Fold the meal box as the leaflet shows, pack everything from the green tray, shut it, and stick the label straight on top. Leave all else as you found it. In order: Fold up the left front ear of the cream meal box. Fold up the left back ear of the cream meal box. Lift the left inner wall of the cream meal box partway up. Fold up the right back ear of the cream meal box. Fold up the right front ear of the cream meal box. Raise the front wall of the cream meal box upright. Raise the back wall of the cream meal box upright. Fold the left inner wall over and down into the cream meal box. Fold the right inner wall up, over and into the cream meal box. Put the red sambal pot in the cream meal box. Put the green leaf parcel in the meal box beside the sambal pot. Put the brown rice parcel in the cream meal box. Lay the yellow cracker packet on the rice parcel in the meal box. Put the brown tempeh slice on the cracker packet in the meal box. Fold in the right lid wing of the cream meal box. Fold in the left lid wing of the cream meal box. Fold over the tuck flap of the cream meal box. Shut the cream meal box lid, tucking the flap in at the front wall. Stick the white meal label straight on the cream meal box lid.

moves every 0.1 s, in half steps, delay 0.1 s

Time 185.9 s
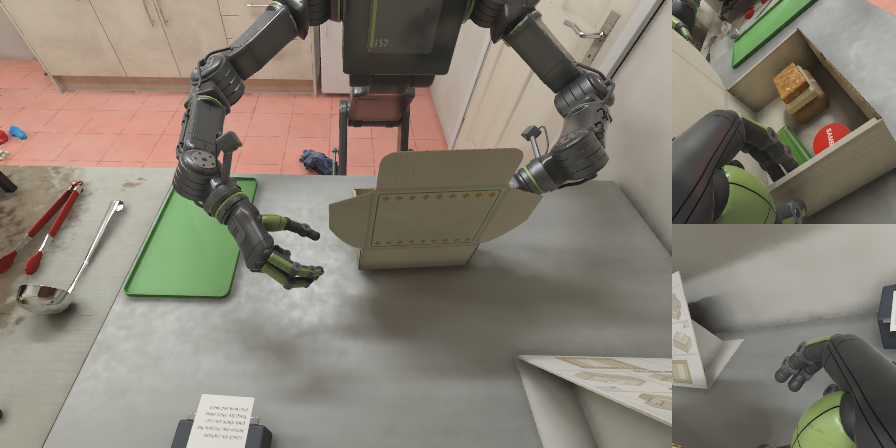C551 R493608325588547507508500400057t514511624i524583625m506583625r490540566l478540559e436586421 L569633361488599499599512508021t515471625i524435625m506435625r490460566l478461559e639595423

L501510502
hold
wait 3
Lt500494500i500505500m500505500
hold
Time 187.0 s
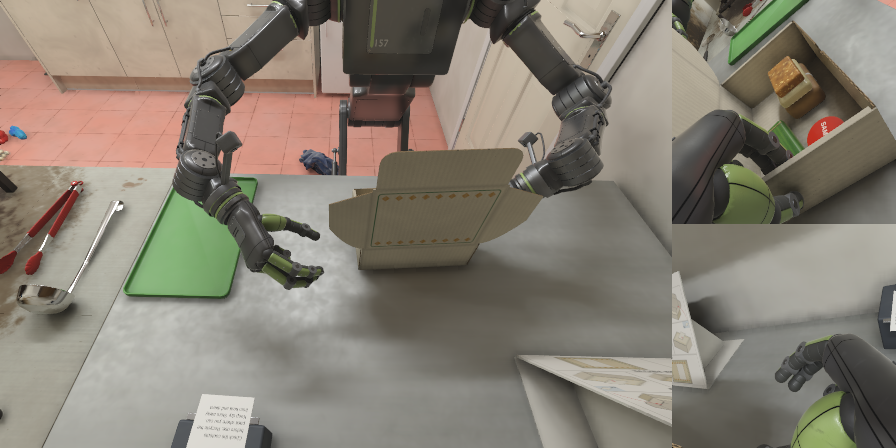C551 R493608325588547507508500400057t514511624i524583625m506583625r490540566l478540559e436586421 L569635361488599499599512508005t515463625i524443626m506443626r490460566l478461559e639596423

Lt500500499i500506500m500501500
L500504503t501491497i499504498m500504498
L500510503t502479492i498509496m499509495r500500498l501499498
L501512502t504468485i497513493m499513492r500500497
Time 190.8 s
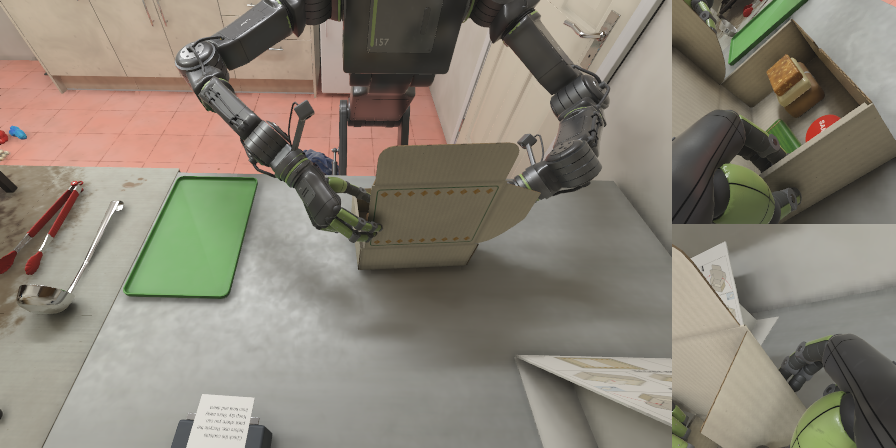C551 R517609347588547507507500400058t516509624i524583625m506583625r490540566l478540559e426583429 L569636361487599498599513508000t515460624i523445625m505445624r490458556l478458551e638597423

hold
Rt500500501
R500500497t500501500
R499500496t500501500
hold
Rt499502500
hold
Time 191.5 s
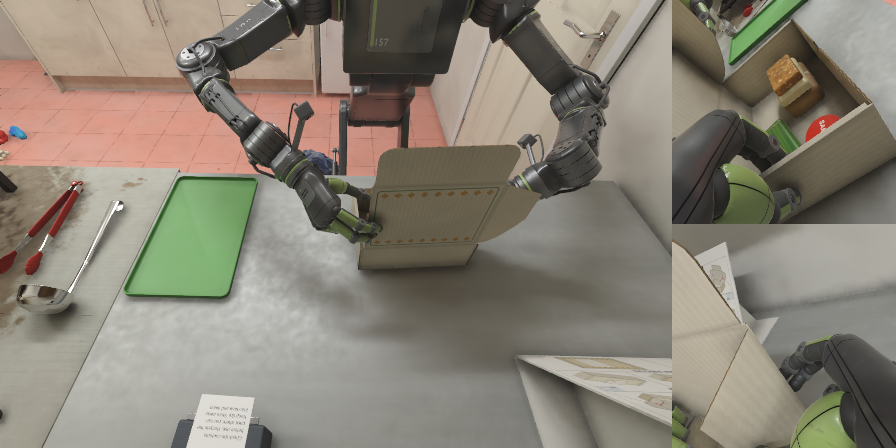C551 R517609347588547507508500400058t515510624i524583625m506583625r490540566l478540559e427584429 L569636361487599498599513508000t515460624i523445625m505445625r490458556l478458551e638597423

hold
R504498499t500505500i500495500m500495500
R509494498t500505500
R510490497t500505500i500495500
R509488498t500504500i500495500m500495500
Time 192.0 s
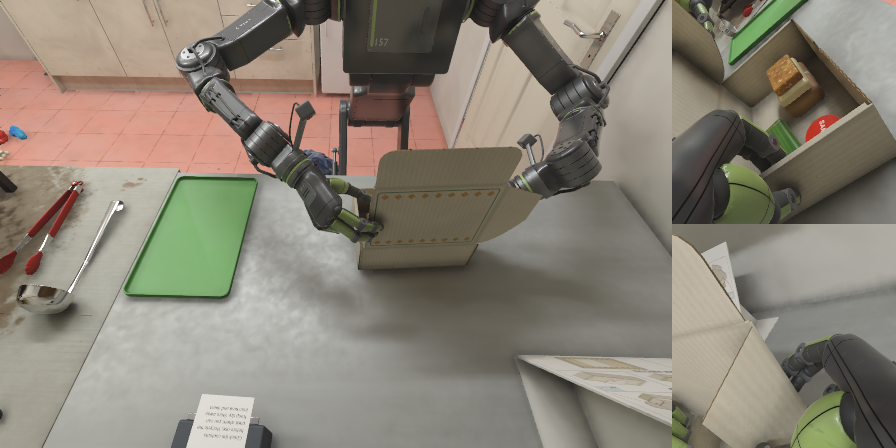C551 R518608347588547507508500400051t515513624i524579625m506579625r490540566l478540559e427583428 L569636361487599498599513508000t515460624i523445625m505445624r490458556l478458551e638597423

R509490498t501504500i500495500
R509490498t501504500i500501500m500496500
R509490498t501505500m500495500
R509490498t501500500i499500500m500501500
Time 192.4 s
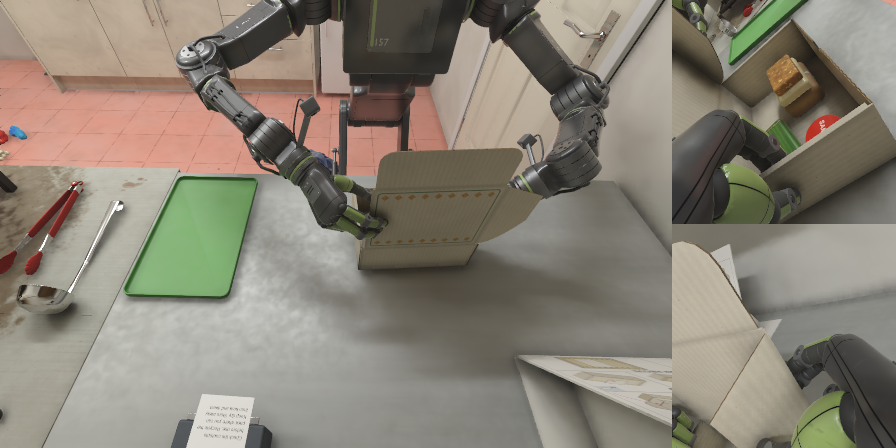C551 R520606346588547506507500400043t514517624i524576625m506574625r490540566l478540559e428582427 L569636361487599498599513508000t515460624i523445625m505445624r490458556l478458551e638597423

R509490498t501507499i499494500m500497499r500500499l501500500
R509490498r500500498l501500499
R508490497t501507499m500496499l501500498
R508488497t501506499i500496499m500495499r500501498l500500498
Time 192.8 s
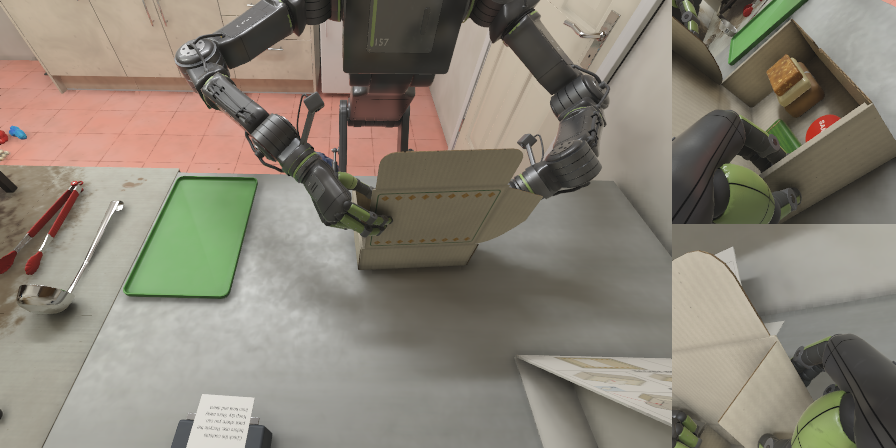C551 R521604346588547506507500400036t514521624i523572625m506572625r490540565l479540558e428581426 L569636361487599498599513508000t515460624i523445625m505445624r490458556l478458551e638597423

R506490495t501506499i500495499m500495499r500501498l500500498
R506490495t501507499i500495499m500495499r499501498
R507490492t501507499i500495499m500495499r499500498l500500499
R506490491t501508499i500495500m500495500l500500499
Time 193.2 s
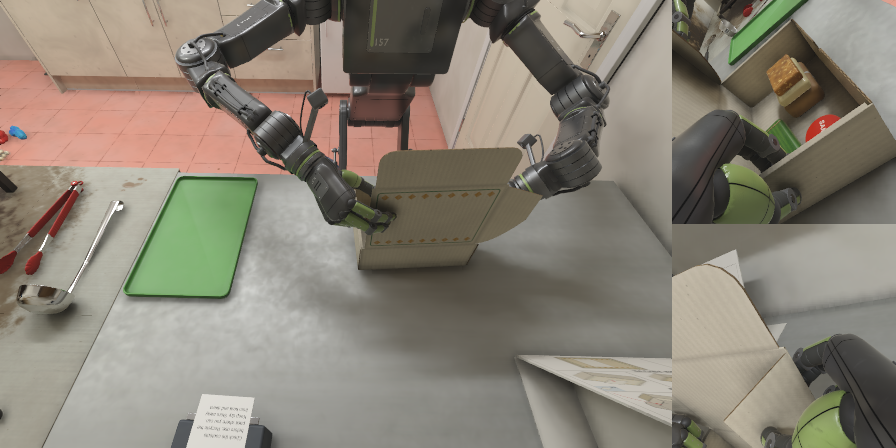C551 R523602345588547507507500400026t515527623i523568624m506568624r490541562l479540556e429580424 L569636361487599498599513508000t515460624i523445625m505445624r490458556l478458551e638597423

R503490490t501508499i500495500m500495500r500500498
R503490490t501508498i500495499m500495499r500501498l500501499
R504490492t501509498i500493498m500493498l500501499
R504492492t501509498i499493499m500493498
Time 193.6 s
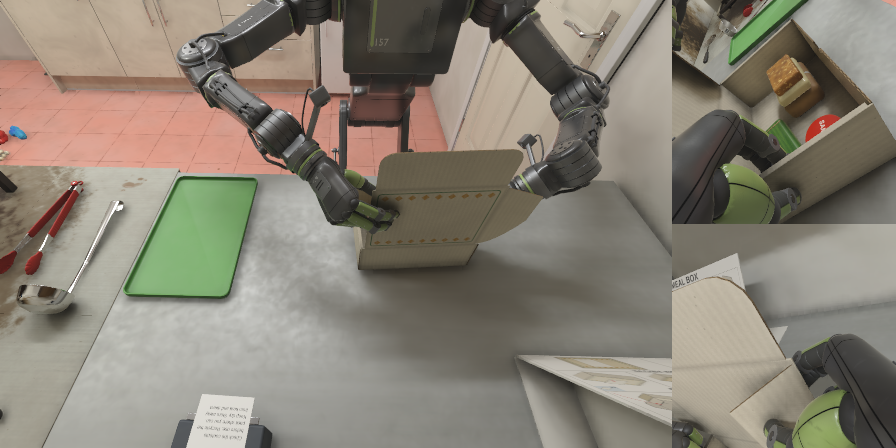C551 R524600343588547507507500400013t515534622i523562624m506562623r490541560l478540555e431579423 L569636361487599498599513508000t515460624i523445625m505445624r490458556l478458551e638597423

R501494494t501508498i499494499r500500499l501500499e502492496
Rt501509498i499495499m500495499
Rt501509497i500494498m500495499r500501498l501500499
Rt501511496i500494498m500494498l500500499
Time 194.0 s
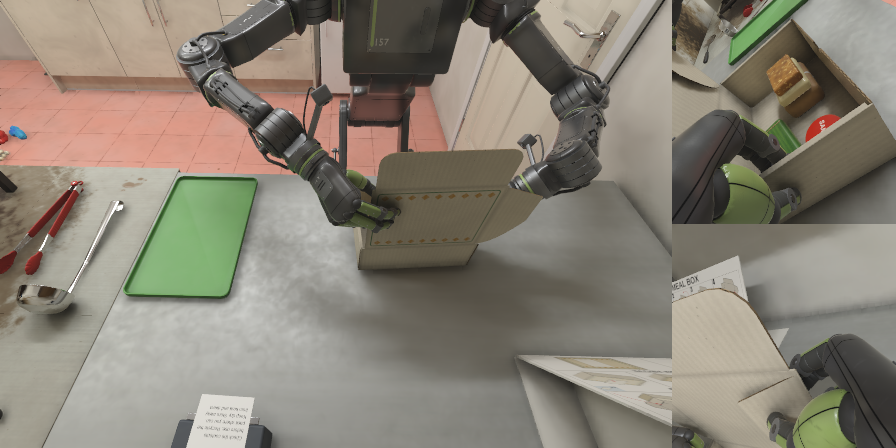C551 R524600342588547507507500400004t515539622i522557623m506557623r490541559l479541554e431578422 L569636361487599498599513507000t515460624i523445625m505445625r490458556l478458551e638597423

Rt501512496i499492498m499493498
Rt501514495m499492497l500500499
Rt501515494i499491497m499492497r500500499l500501499
Rt502518493i499490496m500491496
Rt502519493m500490496r500501499l500501499
Rt502520492i498489496r500501499
R501498502m499489495
R501498502
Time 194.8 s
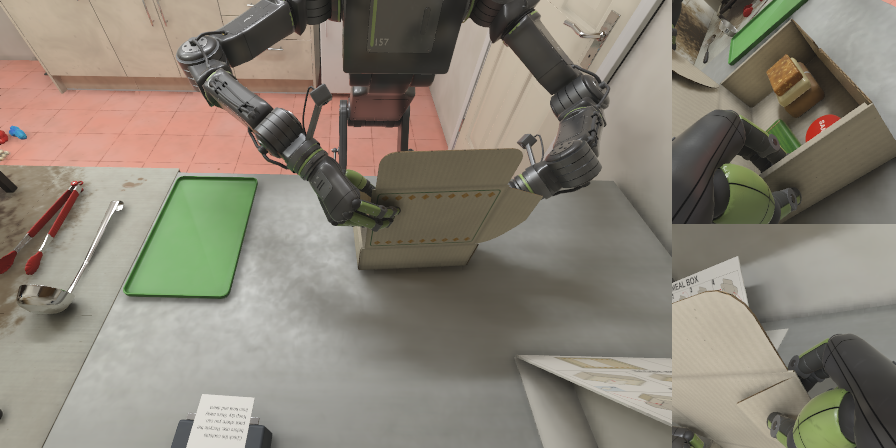C551 R524600342588547506507500400002t515539622i523556624m506556624r490543557l478542552e431578422 L569636361487599498599513507000t515460624i523445625m505445624r490458556l478458551e638597423

R500498500t501511496i499494498m499494498 L500510503t502485494i499507497m500507497
Rt500501500i500501500m501500500 L500494503t500501500i500501500m500501500
R498498501t500498500i500503500m501502500 L500486503t500502500i500498500m500498500
Rt500496500i500504500m501504500 Lt500503500i500496500m500496500
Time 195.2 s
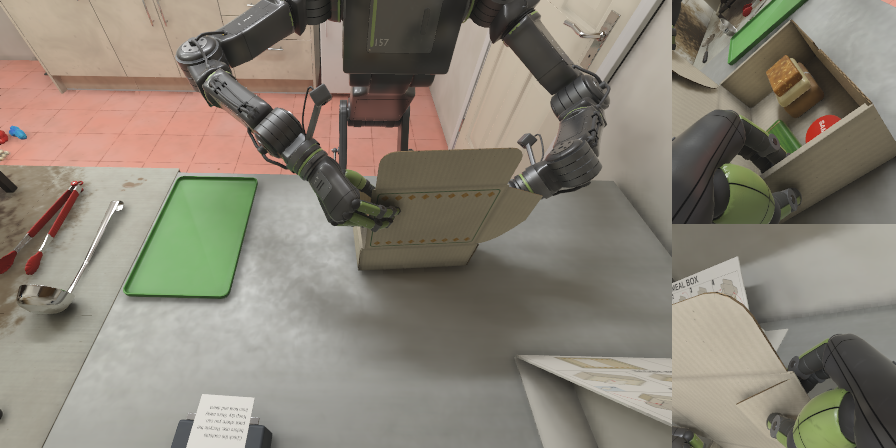C551 R524600342588547506507500400004t515537623i523557624m507556624r490543557l478542552e431578422 L569635360488599499599512507004t515463624i523444625m506444625r490458556l478458551e638596423

Rt500489500i500511500m500512500r500499502l500500501 L500490503t500510500i500489500m500489500r500501502l500501501
Rt500484501i500513501m500516500r500500504l501497503 Lt501524499i500481500m500480500r500503503l501503503
R476486501t500484501i500511501m499511501r500498506l500498503 L501482502t501524500i500479500m500479500r500501506l500501504
R433466498498498501500t500488501i500505501r500500504l501497504 L501456502t500516500i501484500m500484500r500501504l500501503
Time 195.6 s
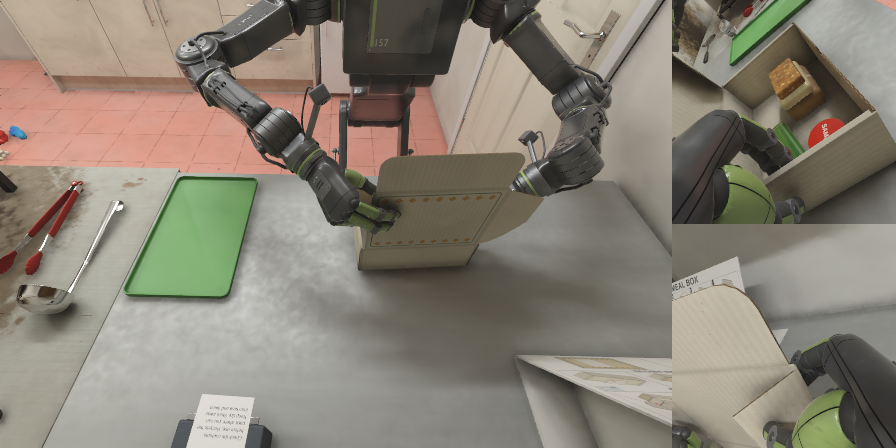C551 R523599342588547507508500400030t515524624i523569625m507570624r490542559l478540554e430578423 L569634361488599499599512508035t515479624i523429625m506428625r490460558l478460553e638595422

R415458504492488509500t501495500r500500502 L505430506502494499500r500500503l501501505
R432470517483472521500t500502500r500500502l501499503 L515420513502486496500m501497500r500500502
R458486524476462528500t500505500 L534424524502474493500r500500502l501500504
R479496529473458531500r500500502 L558440536503456490500r500500502l500500502
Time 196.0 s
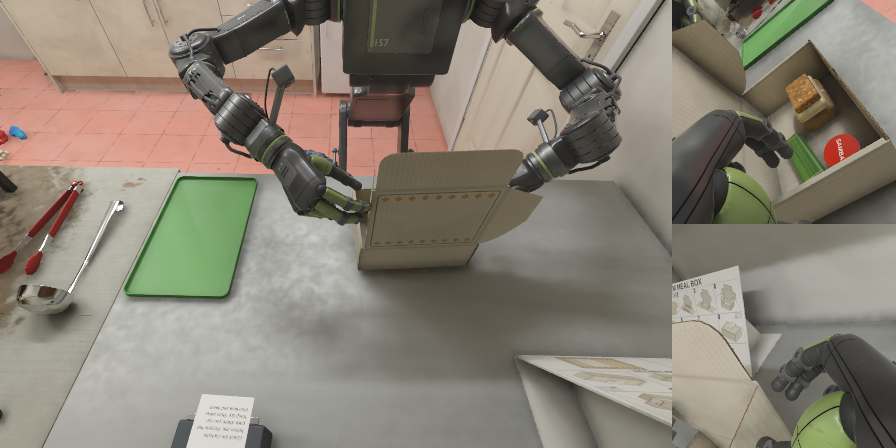C551 R509593343583554512517495402040t515517624i524572626m506572625r490542563l479538557e426578427 L570621361489599499599511513057t515489624i524418625m506417625r490460563l479461557e641591422

R490502530472458532500r500499501l500501501 L570454539506446491500r500500502
R492502529472458532500r500499501e509484486 L569460538510442497500r500500502
R489502529473458531500r500499501l500501501 L555468523514446509500
R487504530474458532500r500499501l500500501 L540476507519450521500
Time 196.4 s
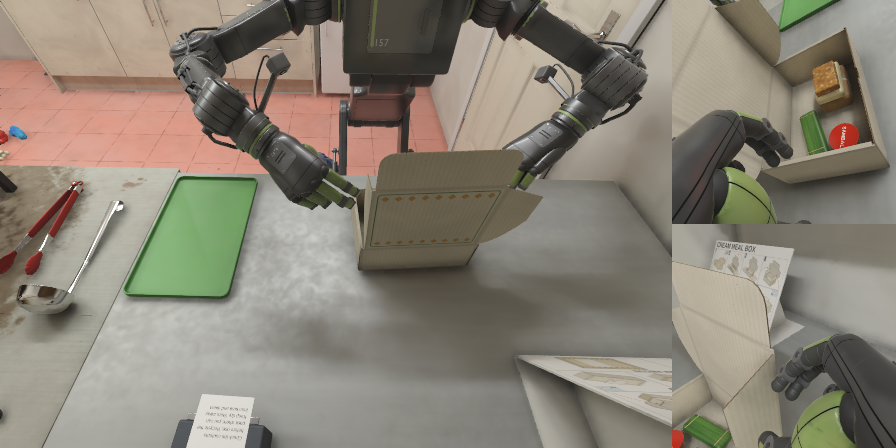C551 R504594350560577522553482417036t515521624i524572626m506572625r490541565l479539559e427575425 L585609370494600501585505552057t515489624i524417625m507417625r490460565l479461559e657583436

R490504530474458532500 L527486492522456531500e524494535
R490504530473458531500 L519490485520460540500
R490504533473458531500 L517494482520462543500
R488504534473458531500 L515494483520462543500
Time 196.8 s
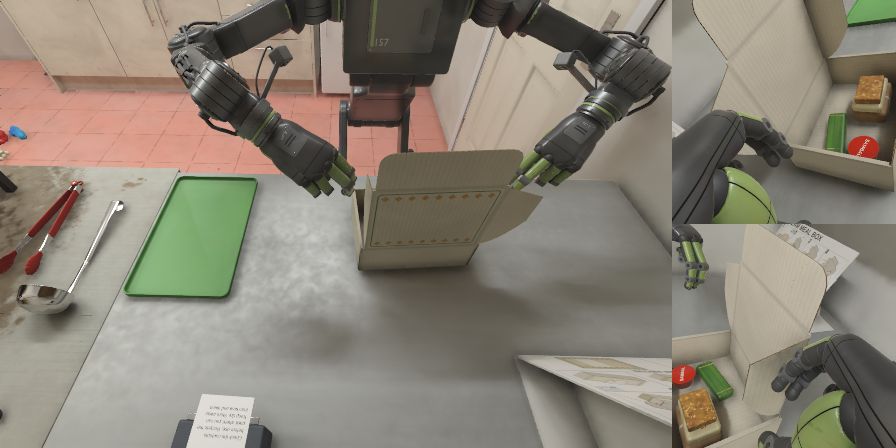C551 R501596355537591520577482438036t515521624i524572626m506572625r490540566l478539559e428573424 L589607368472596509565512575057t515489624i524417625m507417625r490460566l479461559e661582442

R491506534473458531500 L516494485520462543500
R494510538473458531500 L516494485520462543500
R507520545477458523500 L513496485522462541500
R529538558482456509500e496512505 L513496485522462541500
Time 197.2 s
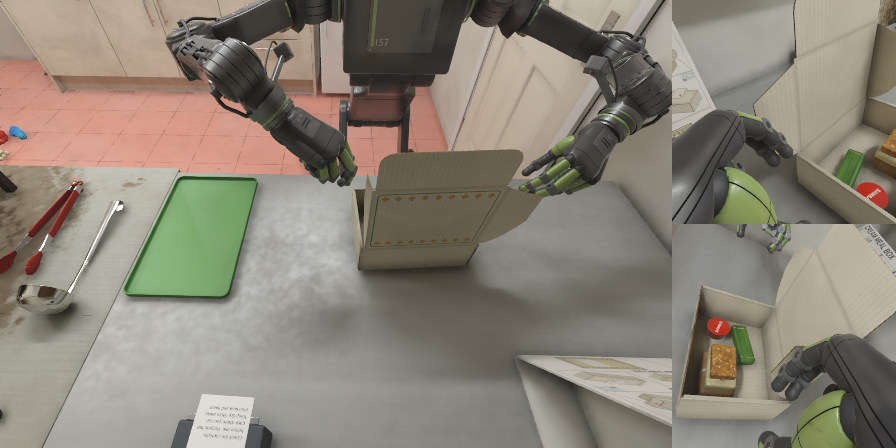C551 R498599363508599506596494472036t515521624i524572626m506572625r490540566l478539559e428571424 L592605364437577509532514594057t515489624i524417625m507417625r490460566l479461559e664585450

R550556565487456500500e499526506 L512498483520462543500
R562564561493462490500e507542502 L511498479519462541500
R555572539499472488500e515546496 L509502453517468535500
R532578506501484492500e521542491 L506510415511478524500
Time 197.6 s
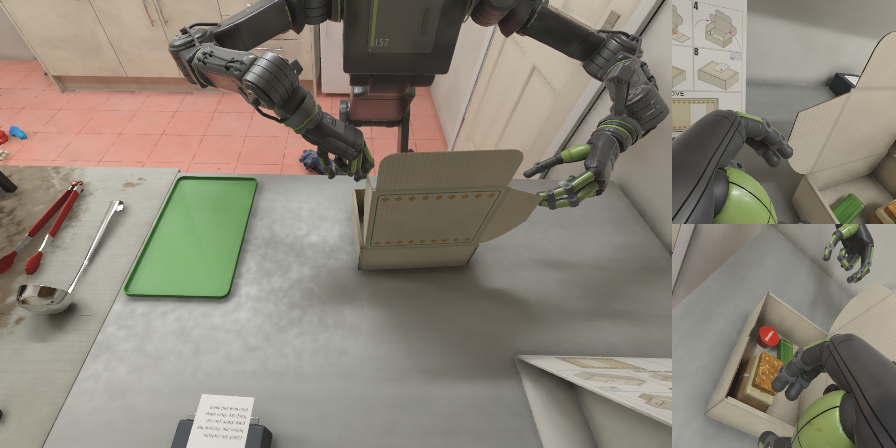C551 R507609374508600500600492500036t515521624i524572626m506572625r490540566l478539559e428576425 L594604360418557500504506600057t515489624i524417625m507417625r490460566l479461559e665586454

R512564486 L499516387505488514500
R503532490 L496520377
L494514406
R498496504 L496502458
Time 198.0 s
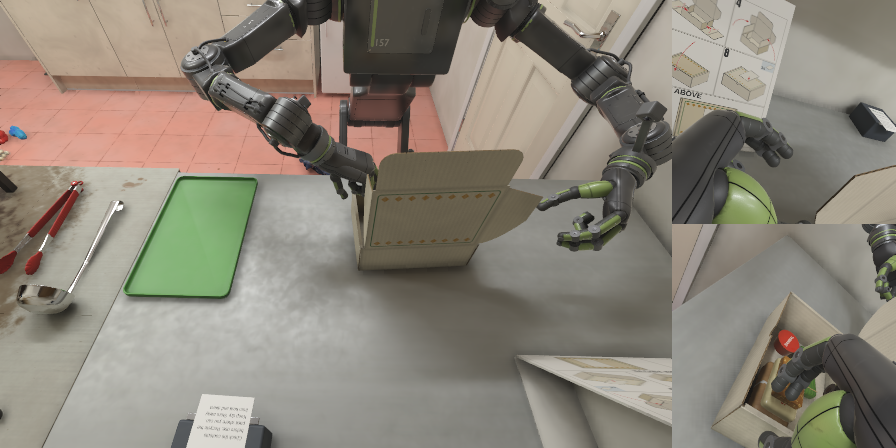C551 R512622374512599501599488507036t515521624i524572626m506572625r490540566l478539559e431582423 L594608334411546494493500600057t515489624i524417625m507417625r490460566l479461559e651595434

hold
L501496504
hold
hold
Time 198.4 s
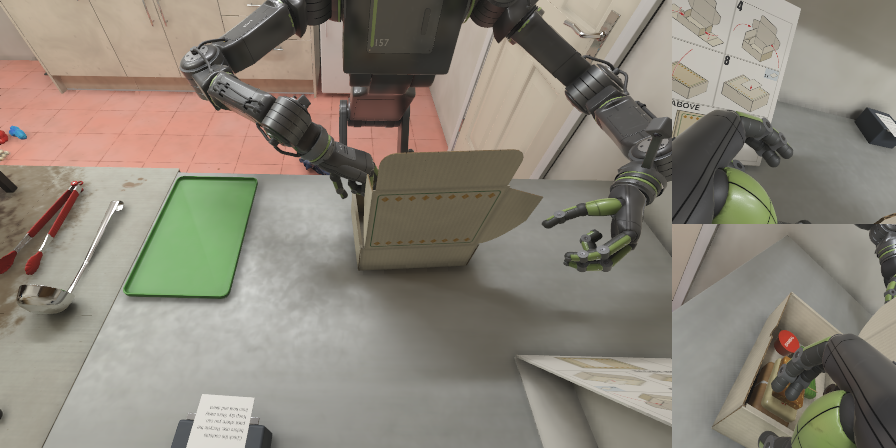C551 R512622374512599501599488507036t515521624i524572626m506572625r490540566l478539559e431582423 L594608332412546493493500600057t515489624i524417625m507417625r490460566l479461559e650595433

hold
L496498501
hold
hold
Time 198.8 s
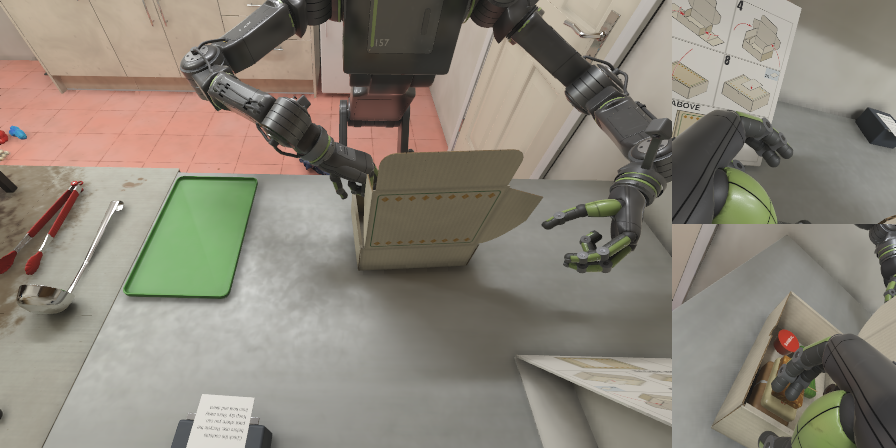C551 R512622374512599501599488507036t515521624i524572626m506572625r490540566l478539559e431582423 L594608331412547493493500600057t515489624i524417625m507417625r490460566l479461559e650595433

hold
R500512497t500504500i500494500m500495500
R501528494
R501536494500498500500t500504500i500494500m500495500
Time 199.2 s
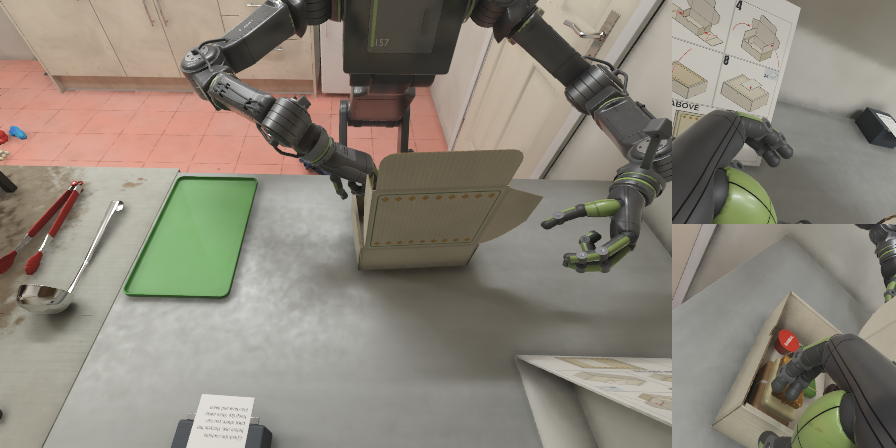C551 R512623374512599501599488507034t515522624i524571626m506571625r490540566l478539559e431583423 L594608331412547493493501600057t515489624i524417625m507417625r490460566l479461559e650595433

R499536498t500504500m500496500
R498536501t500504500
R498532501i500498499m500498499
R500520503t501509498i499495498m500495498r500501498l501501498
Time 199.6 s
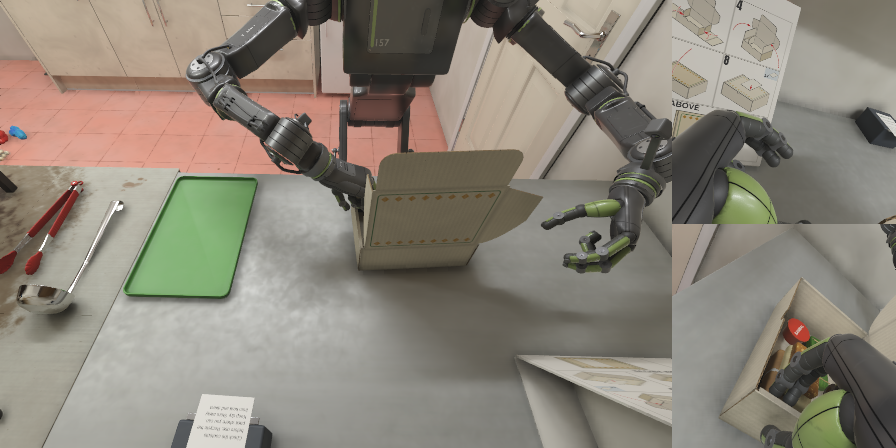C551 R512632373512599501599488507022t515528624i524565626m506565625r490540566l478539559e433587424 L594608331412547493493500600057t515489624i524417625m507417625r490460566l479461559e650595433

Rt500501500i500501500m501500500r500500501l501500500
Rm500501501r500500501l500500501
Ri501503501
hold
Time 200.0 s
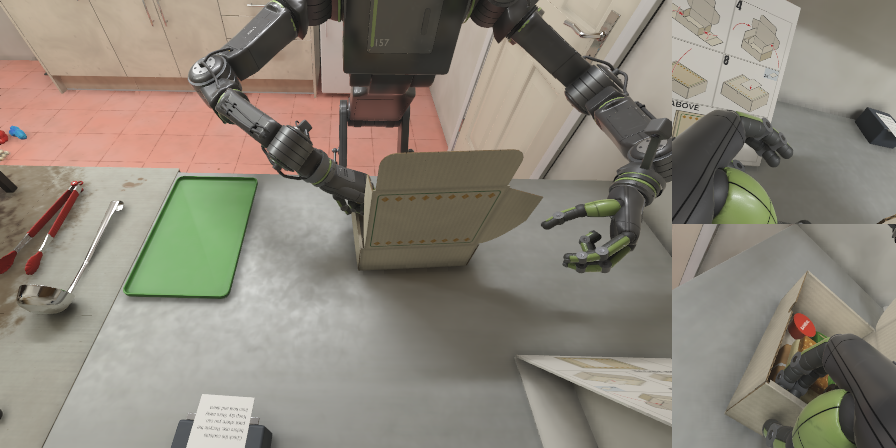C551 R512634373512599501599488507018t515531624i523564625m507564625r490540566l479539559e433588424 L594608331412547493493501600057t515489624i524417625m507417625r490460566l479461559e650595433

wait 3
R500498503
hold
hold
Rt500505500i500495500m500495500
hold
Rt500505500i500494500m500495500
Rt500504500i500494500m500495500
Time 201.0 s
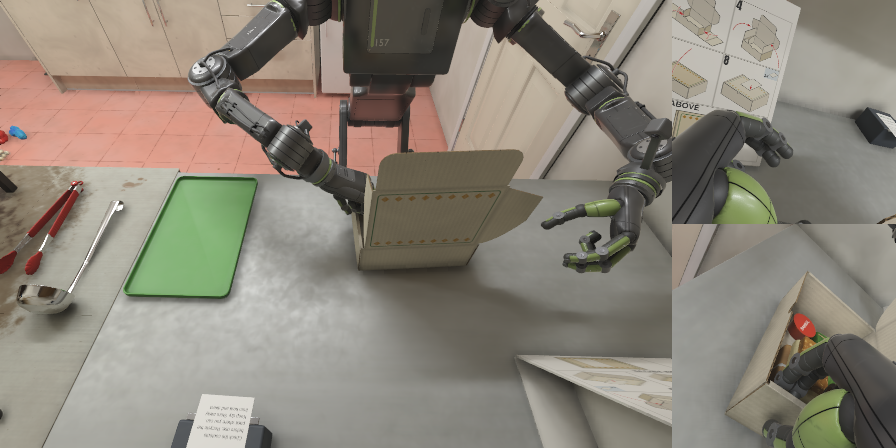C551 R512634373512599501599488507012t515533624i524560626m506560625r490540566l478539560e433588424 L594608331412547493493500600057t515489624i524417625m507417625r490460566l479461559e650595433

Rt500499500i500494500m500495500
Ri500494500m500495500
Ri500494500m500495500
R500502503t500507499i499497499m500498499
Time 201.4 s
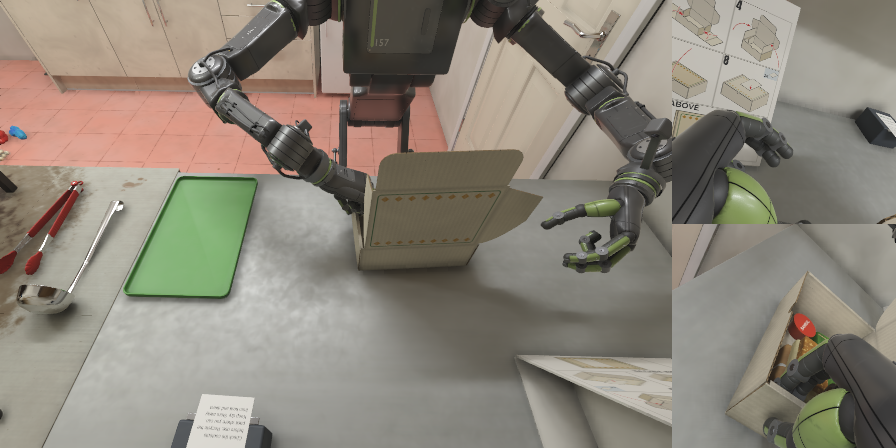C551 R512634373512599501599488507006t515533624i524554626m506554626r490540566l478539560e433588424 L594608331412547493493500600057t515489624i524417625m507417625r490460566l479461559e650595433

R497508502t502519494i497492496m500493496r500500497l501500498
R497512502t503528488i496488493m499489493
R497514502t504530486i497487492m499488492r500500497l501500497
R498516501t503530487i497485493m499487493r500500497l501500497
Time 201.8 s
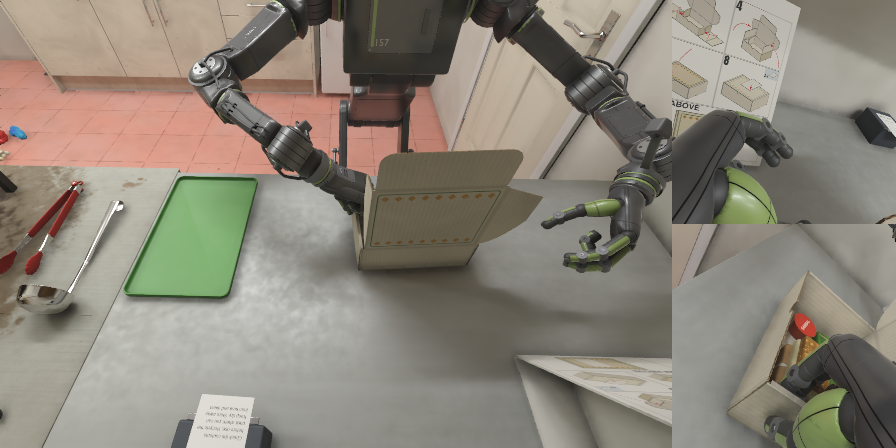C551 R512634373512599500599488508001t515536624i523552625m506552624r490541563l479539558e433588424 L594608331412547493493501600057t515489624i524417625m507417625r490460566l479461559e650595433

R500516503r500500497
R498518504i495486494r500500497l500500498
Rr500500497l500500498
R498520504
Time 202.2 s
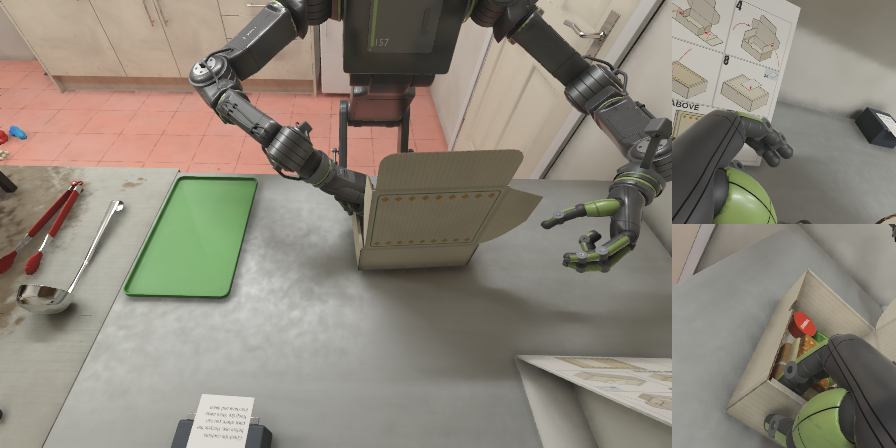C551 R512635373512599500599488507000t516537624i526552625m509552624r490541560l479539555e433589424 L594608331412547493493501600057t515489624i524417625m507417625r490460566l479461559e650595433

Rt503529486r500501497l500501498
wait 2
Rr499501499l500501499
R499520506
hold
Rr500501499l500501499
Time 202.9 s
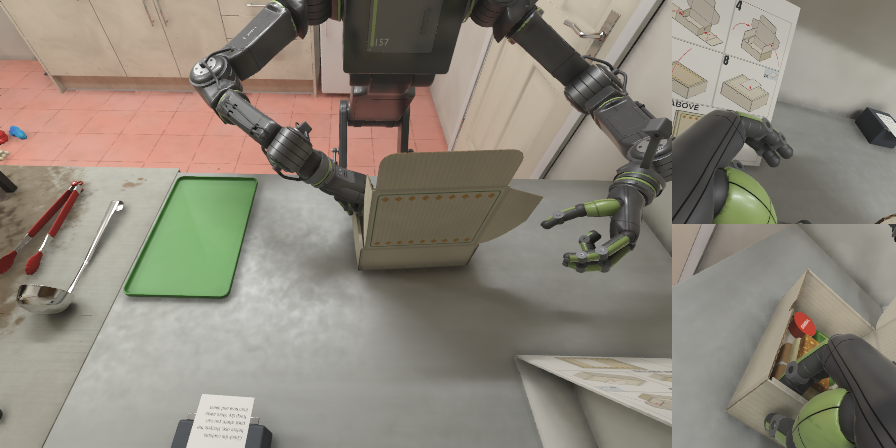C551 R512635373512599500599488507000t516537623i525552625m509553624r490543556l478542551e433589424 L594608331412547493493501600057t515489624i524417625m507417625r490460566l479461559e649595433

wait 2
L477500500e500494497
L455504504
L450504513
L460504523
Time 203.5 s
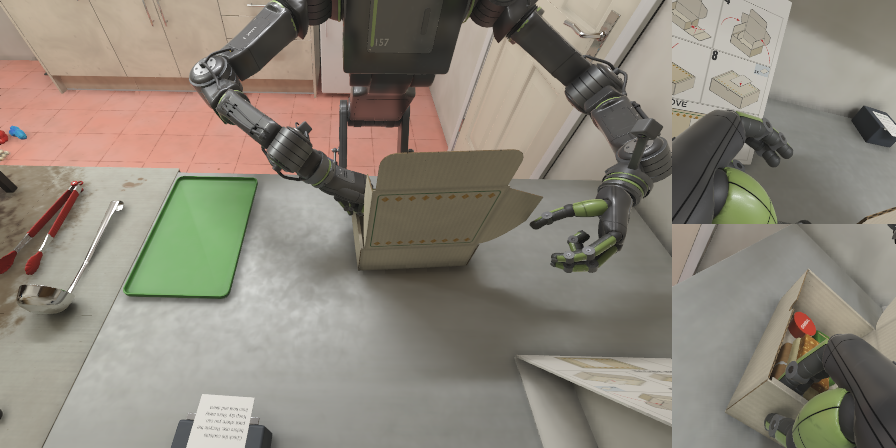C551 R512635373512599500599488507000t516537623i525552625m509553624r490543556l478542551e433589424 L588609332412547493493501600057t515489624i524417625m507417625r490460566l479461559e649594432

L474502535
L485502547
L485502549
L480500546
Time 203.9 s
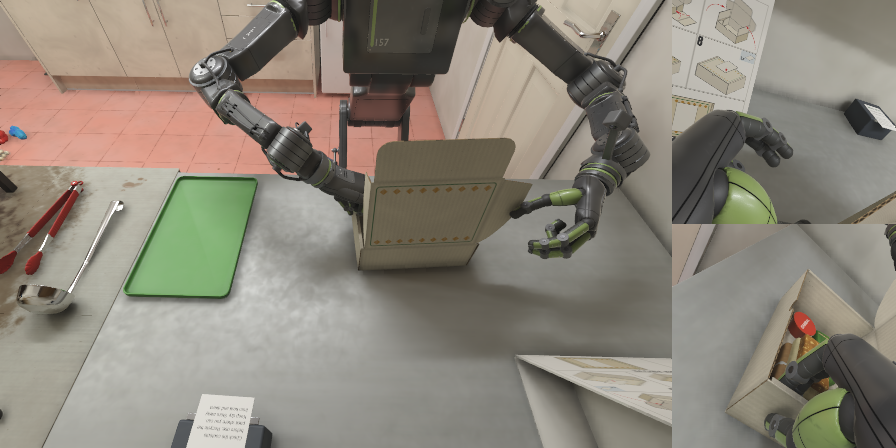C551 R512635373512599500599488507000t516537623i525552625m509553624r490543556l478542551e433589424 L582610341412547493493501600056t514488624i524417625m507417625r490460566l479461559e654594438

L470500540t501502500
L461498535
L454498525502500499500
L451498515t502503500
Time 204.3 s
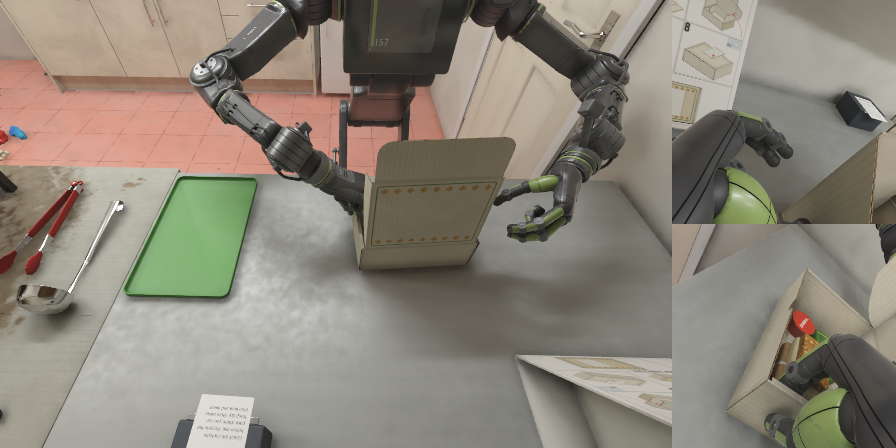C551 R512635373512599500599488507000t516537623i525552625m509553624r490543556l478542551e433589424 L576610348412547493493501600055t514488624i524417625m507417625r490460566l479461559e656593441

L449498506t502503500
L452498499
L469498499t502502501
L489498499500498500500
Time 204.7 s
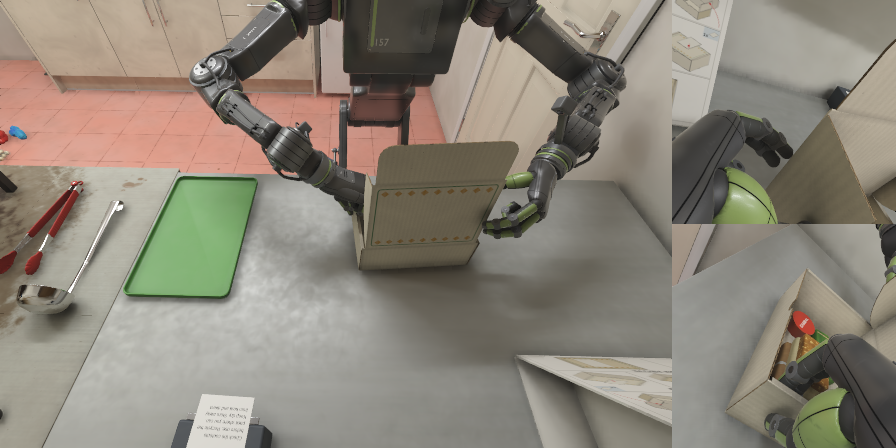C551 R512635373512599500599488507000t516537623i525552625m509553624r490543556l478542551e434589424 L566610349412547494493500600058t515490624i524417625m507417625r490460566l479461559e653594437

L500498500
hold
Lt500497500i500505500m500505500
L496494498
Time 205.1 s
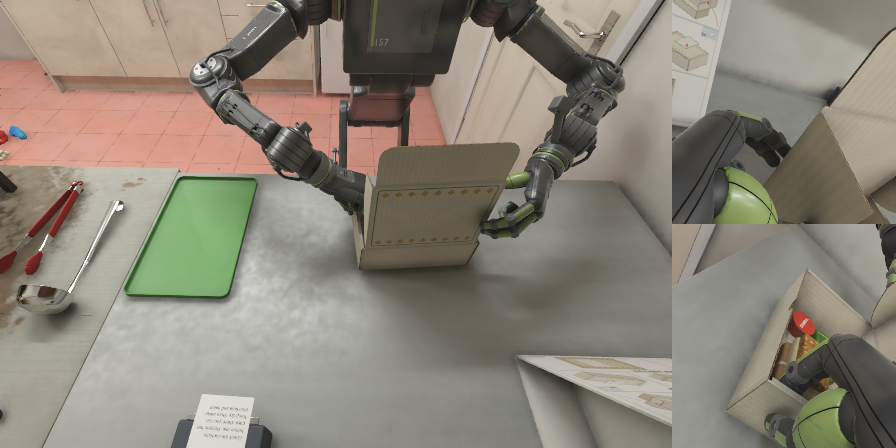C551 R512635373512599500599488507000t516537623i525552625m509553624r490543556l478542551e434589424 L566610349412547493492500600057t516491625i524418625m507418625r490460566l479461559e653595437

L493490498t499497499i500505500m500505500
L490488497t499497499i500505500m500505500
L488488497t500496500i500505500m500505500
L489488496t501495500i500505500m500505500
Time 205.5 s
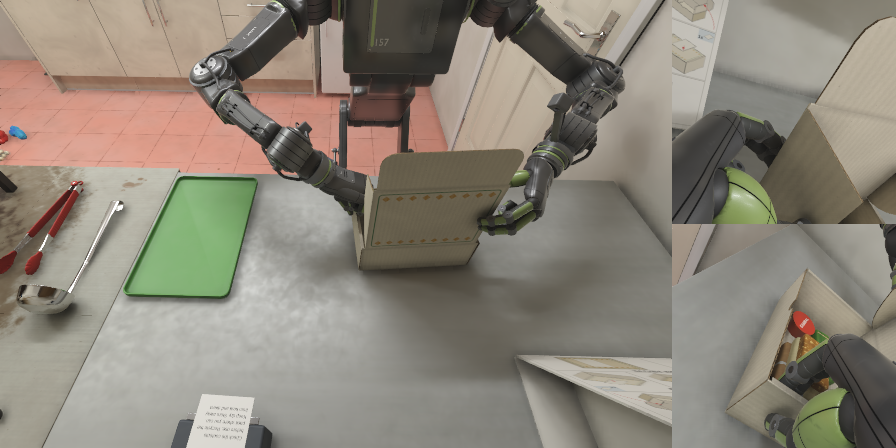C551 R512635373512599500599488507000t516537623i525552625m509553624r490543556l478542551e434589424 L564608348412547493492500600046t514487624i524425625m507425625r490460566l479461559e652595435

L492488496500498500500t501495500i500505500m500505500
L492488496t501501500i500505500m500505500e497494492
L489488496i500499500m500505500e497492490
L491488494t501502500m500505500
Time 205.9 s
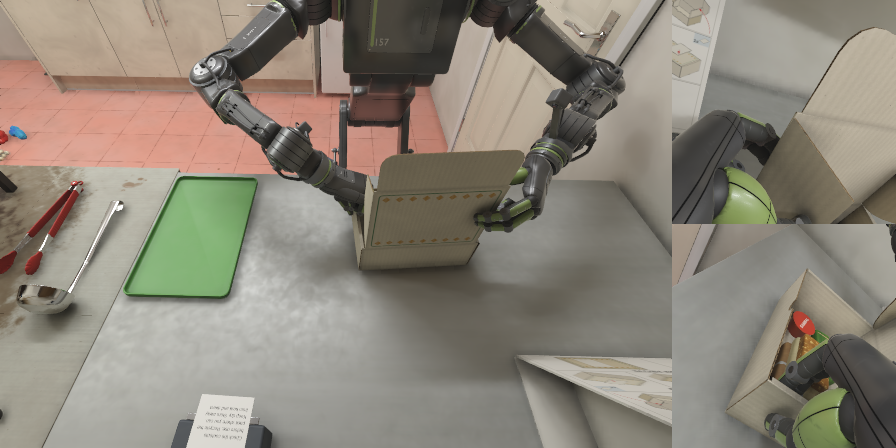C551 R512635373512599500599488507000t516537623i525552625m509553624r490543556l478542551e434589424 L562605347412547492491500600041t514486624i524430625m507431625r490460566l479461559e651593433

L492490493503500500500m500505500
L494488492506498501500t501493500i500503500m500501500
L494488492t502489499i499505499m500501499r500500499l500500499
L496490491504500499500t502489499i499506499m500501499r500499498l500499498
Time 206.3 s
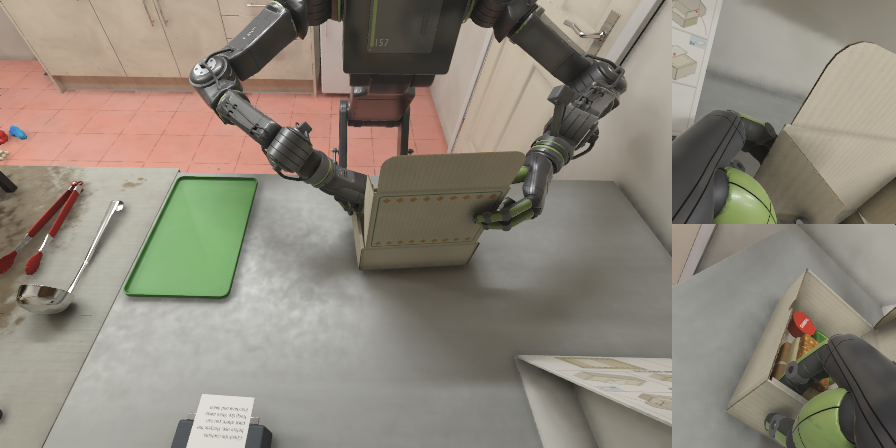C551 R512635373512599500599488507000t516537623i525552625m509553624r490543556l478542551e433589424 L561604346412547493491498600038t514485624i524429625m507434625r490460566l479461559e650593432

L496490491506500501500t501493499i500505499m500504498
L497492490t500497500i500503500m500505499r500499498l501499498
L498492491504500502500t500497500i500503500m500505499
L498492491506500501500t500495500i500503500m499504500r500500498
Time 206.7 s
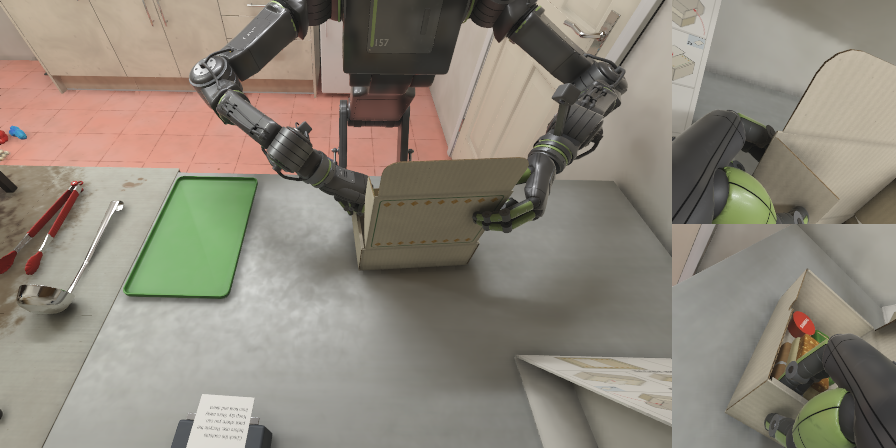C551 R512635373512599500599488507000t516537623i525552625m509553624r490543556l478542551e434589424 L560602343412546495491494599027t514478624i523435625m507437624r490459563l479460557e648592429

L497492490504500499500t501492499i500504500m499504499l500500499
L497492490504500499500t501491498i500504499m500505499
L498492491506500501500t501491498i499505499m500506498r500500499l500500499
Lt501492498i499505499m500506498r500500498l500500499
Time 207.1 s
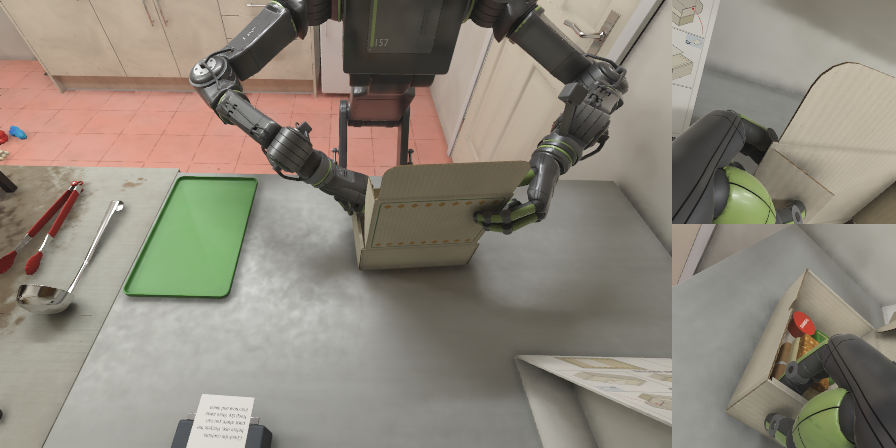C551 R512635373513599500599487507000t516537623i525552625m509553624r490543556l478542551e434589424 L560601341412546497491490599015t515471623i523440624m506442623r490459562l479460556e646591426

Lt501493499m500505499r500499498l500500499
Lt500493499i500503500m500505499l500500499
Lt500492499i500504500m500506499l500500499
Lt500491498i500505499m500507498r500500499
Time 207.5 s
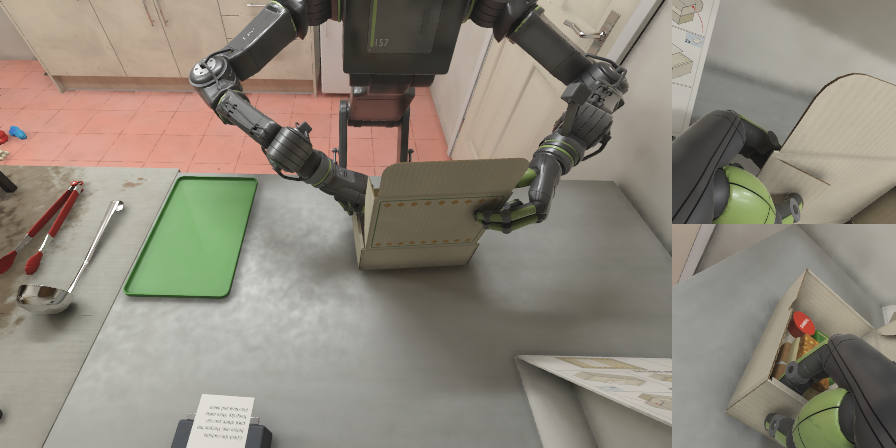C551 R512635373513599500599487507000t516537623i525552625m509553624r490543556l478542551e433589424 L560600341411546497491490599005t515465622i523445624m506446623r490458560l478460555e646591426

Lt500490497i499506498m499508497l500499499
Lt501487496i499506498m499509496r500500499
L503500500t501486495i499506498m499510496l500499499
Lt501484495i499507498r499499499
Lt501483494i499508498m499511496r499499498l501500499
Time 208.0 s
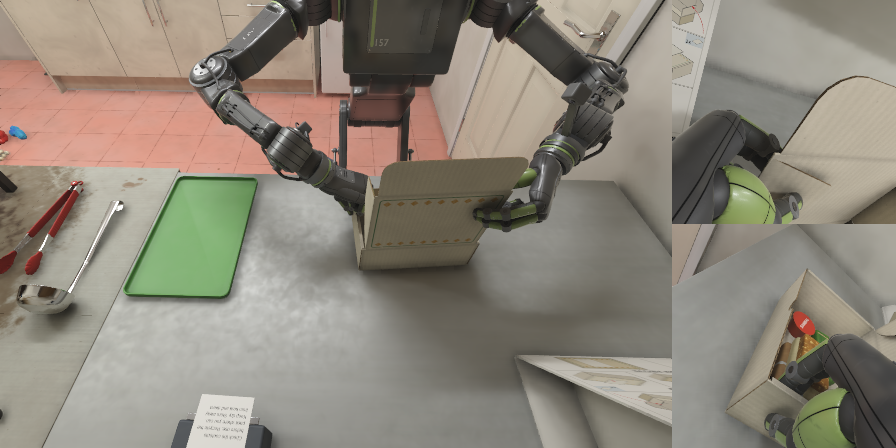C551 R512635373513599500599487507000t516537623i525552625m509553624r490543556l478542551e433589424 L560600341411546497491490599003t515465623i522447623m506448624r490458559l478459553e646591426

Lt501481493i499509497m499512495
Lt501479492i498510496m499513494l500500499
Lt502477491i498510496m499514493
L500504503t502475491i498511496
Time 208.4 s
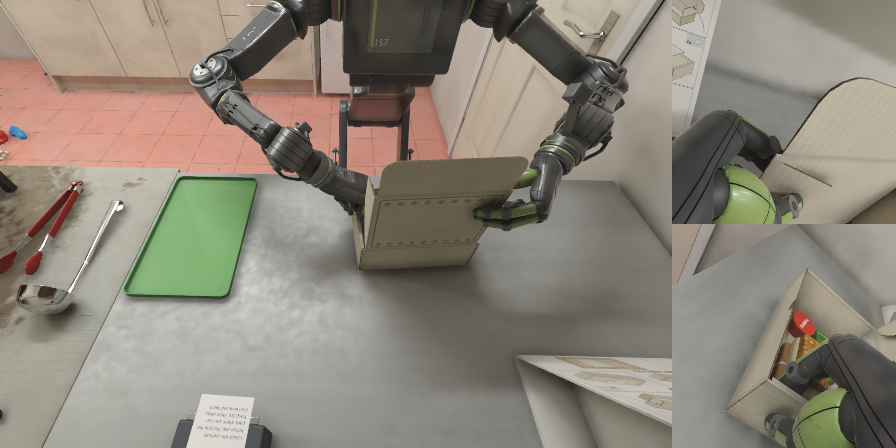C551 R512635373513599500599487507000t516537623i525552625m509553624r490543556l478542551e434589424 L560600341411546497491490599002t515466623i523449624m507449625r490458557l478459552e646591426

Lt502474489i498511495
L498506501t502473489m499515492
L500508500t502472488i496512494m499515491
hold
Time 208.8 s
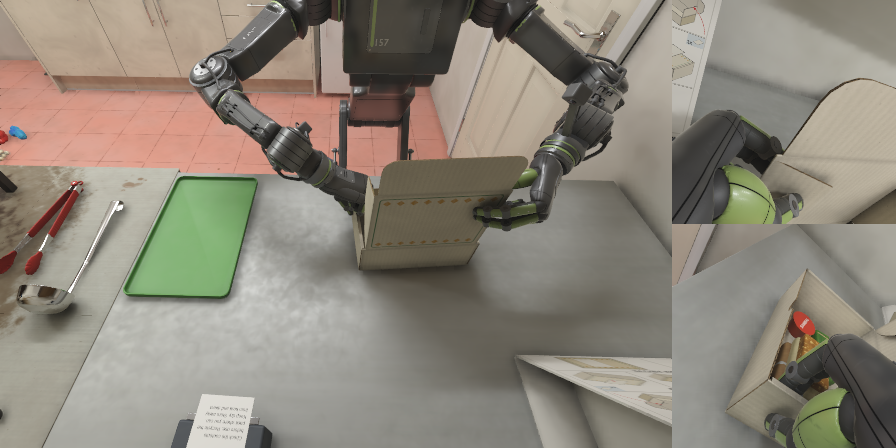C551 R512635373513599500599487507000t516537623i525552625m509553624r490543556l478542551e434589424 L560600341411546496491490599001t515466624i523449624m507449625r489458557l478459552e646591427

L498508501t502470487i497513494m498515491
Lt502469486m497516491l501500499
Lt502468485i497514493m497516490r500499499
R498520504
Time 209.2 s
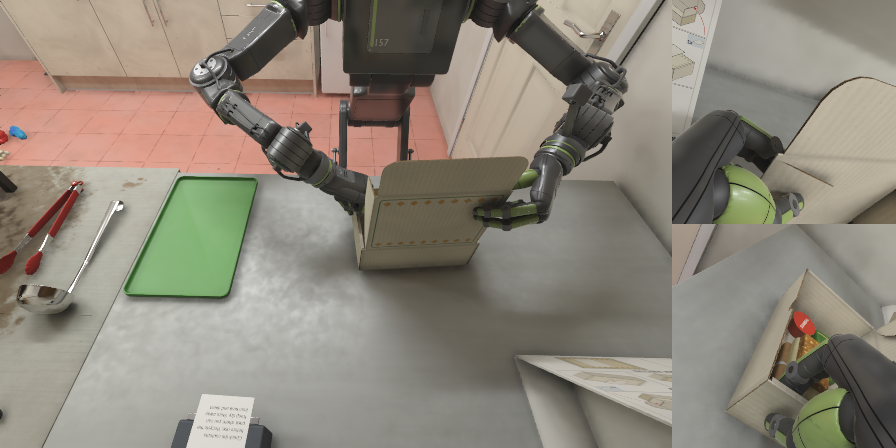C551 R512635373512599500599488507000t516537623i525552625m509553624r490543556l478542551e434589424 L560601341411546496491490599001t515466624i526450624m507449625r489457557l478459552e646591427

hold
R498510504t501515495i497493497m498493497
R499494506t500499500i500499500m500499500 L498508501
R501486504t500498500i500502500m500502500
